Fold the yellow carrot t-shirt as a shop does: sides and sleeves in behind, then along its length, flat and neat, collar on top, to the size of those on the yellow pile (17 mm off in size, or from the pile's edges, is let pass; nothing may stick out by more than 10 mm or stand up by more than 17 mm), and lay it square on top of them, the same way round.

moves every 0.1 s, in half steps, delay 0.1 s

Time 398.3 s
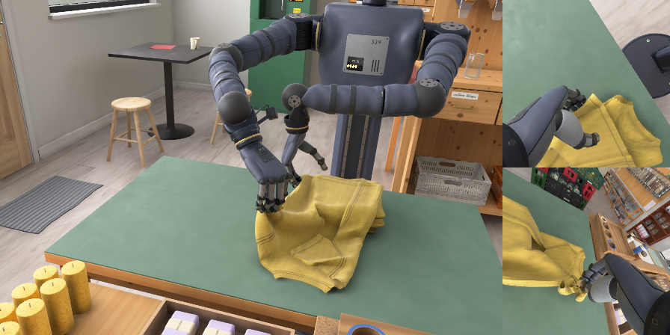C524 R512612450500600500570500429000t517550620i522559627m504554625r487549622l473550609e484553543 L545621507568572485570430485060t515490625i521416625m504415625r488415622l472413609e606563496

L501504502t500493500m500502500r500506500l500506500
L501506502t500497500i500503500m500503500r500503500l500502500
L501506502t500495500i500503500r500505500l500504500
L499506503t501486498i500509499m500505499r500505500l500504500
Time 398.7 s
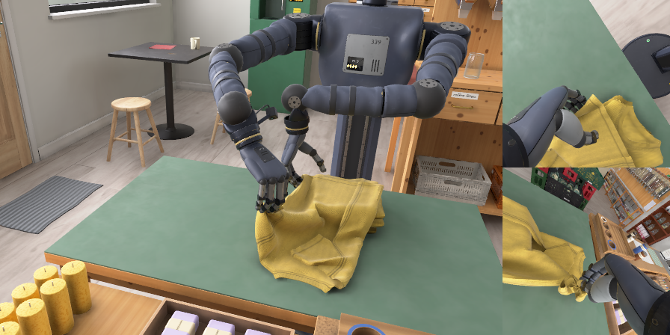C524 R512612450500600500570500429000t517550620i522559627m504554625r487549622l473550609e484553543 L545621508568572485570430485053t515486625i521418625m504417625r488419622l472418609e606563496

L499506503t500500499i500501500m500502500r500504500
L499506503t500491499i500506500m500505500r500505500l500505500
Lt499503501i500502501m500502501r500502500l500502500
L498504501t500499501i500505500m500505500r500503500l500503500
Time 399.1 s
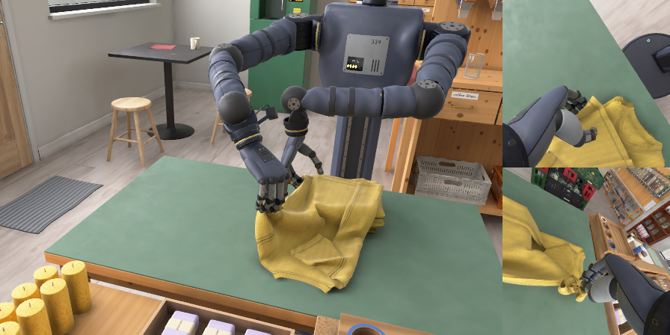C524 R512612450500600500570500429000t517550620i522559627m504554625r487549622l473550609e484553543 L545623508568572485570430485039t515478624i521425625m504423625r488425622l472423609e606564497

L498506501m500505500
L496506501t500493499i500504499m500502499r500505500l500505500
L496504501t500497500i500503500m500503500r500503500l500503500
L496504501t500494499i500503500m500502500r500505500l500505500
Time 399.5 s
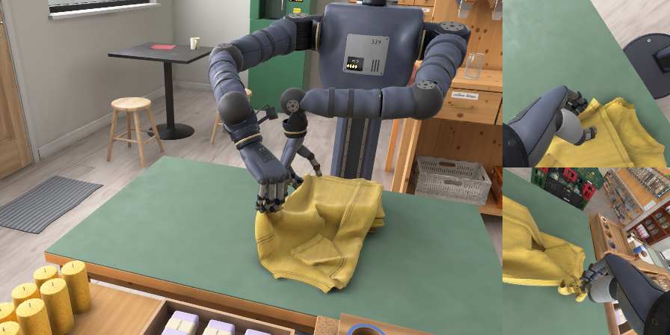C524 R512612450500600500570501429000t517550620i522559627m504554625r487549622l473550609e484553543 L544624508568572485570430485033t515476624i521429625m504427625r488429622l472427609e605564497

L494504502t501485496i500508498m500505499r500504500
L494504502t500497500i500504500m500505500r500505500l500505500
L496504501t500501502i500502501r500503500
L496504501t499503502i500501501m500503501r500504500l500504500
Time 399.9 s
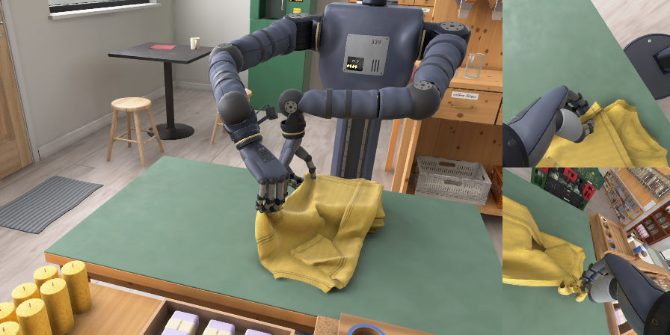C524 R512612450500600500570500429000t517550620i522559627m504554625r487549622l473550609e484553543 L543625508568572485570430485019t515468623i521435625m504432625r488434622l472432609e604565498

L496504501t500499500i500504500m500504500
L496504501t500495500i500505500m500505500r500504500l501504500
L494504502i500504500m500505500
Li500505500m500505500r500505500l500505500
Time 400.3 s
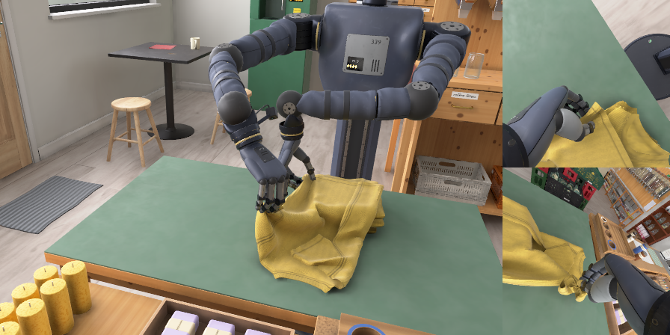C524 R512612450500600500570500429000t517550620i522559627m504554625r487549622l473550609e484553543 L542626509568572485570430485014t515467624i521439625m504437625r488439622l473437609e603565499

L496502501t500497500m500505500
Lt501490497i500505498m500503499r500505500l500505500
Lt502476490i499512495m500506497r500504500l500504500
L500500500t504467484i499517493m501508496r500504500l500504500
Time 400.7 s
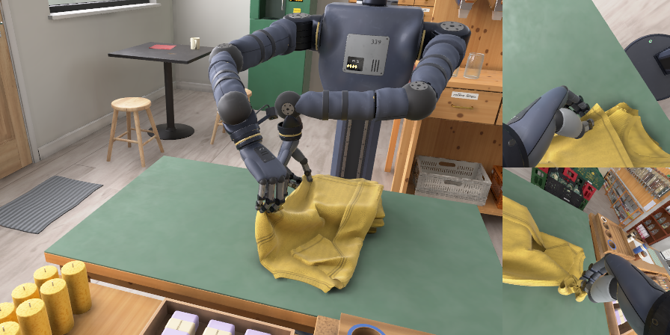C524 R512612450500600500570500429000t517550620i522559627m504554625r487549622l473550609e484553543 L541626509568572485570430485005t515463624i521444625m504442625r488443622l472441610e602565499

Lt504470484i499517493
hold
Lt504471484i500519492m500508497
L500500500l500501500
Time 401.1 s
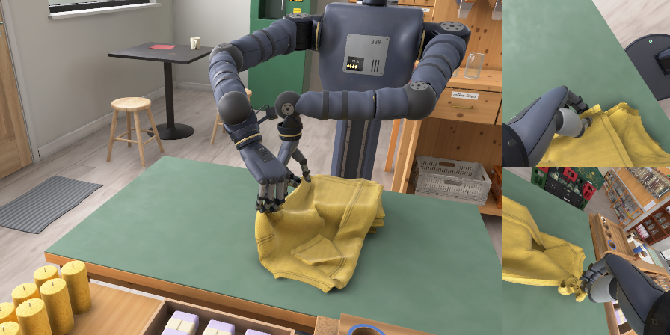C524 R512612450500600500570500429000t517550620i522559627m504554625r487549622l473550609e484553543 L541626509568572485570430485000t515457622i520443625m505443624r488447622l472445610e602565499

L500498500502500506500t504471484m500509496r500501500
L504494499503500516500m500510496r500502500l500501500
L508488499506500523500i493515493l500501500
L510480499507500525500
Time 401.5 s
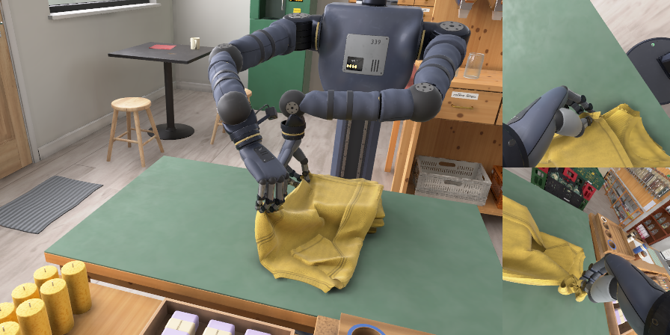C524 R512612450500600500570500429000t517550620i522559627m504554625r487549622l473550609e484553543 L541626509562577486575436484000t515456622i527446624m504443625r488448622l472446610e605566498

L512476498504500524500t505472485i494517493
L514472497504500524500i497518492
L516468498507500525500i499519491l500501500
L518464496507500525500t508471484i500520491m501511495r500501499e558492477
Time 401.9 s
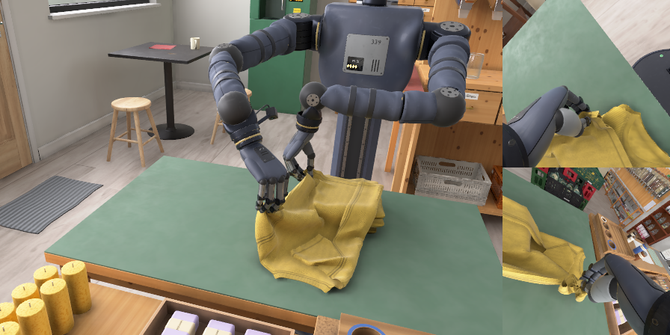C524 R512612450500600500570500429000t517550620i522559627m504554625r487549622l473550609e484553543 L543621508546588489586452481000t511456622i520444625m503443625r488448622l472447610e617567492

L514470497504500518500e543492485
L506484500503500508500
hold
hold
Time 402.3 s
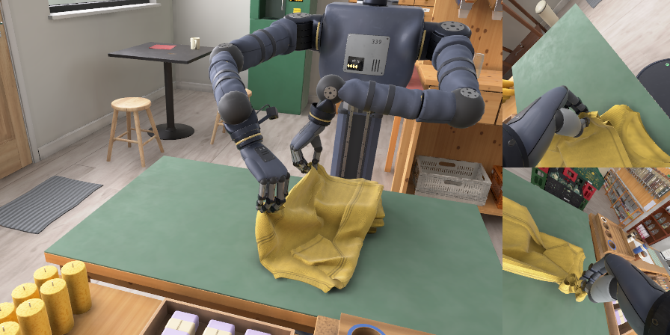C524 R513612450500600500570501429000t517550620i522559627m504554625r487549622l473550609e484553543 L545616508537593491591462480000t509456622i516444625m503442626r488449622l472448610e626566489

hold
L502500499
hold
L502502499
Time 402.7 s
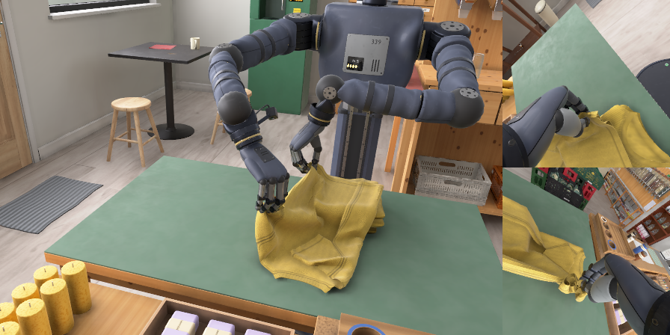C524 R513612450500600500570501429000t517550620i522559627m504554625r487549622l473550609e484553543 L545616508537593492590462480000t509456622i516444625m503442626r488449622l472448610e626566489

hold
hold
hold
R508496506500502500500 L506490500503500508500
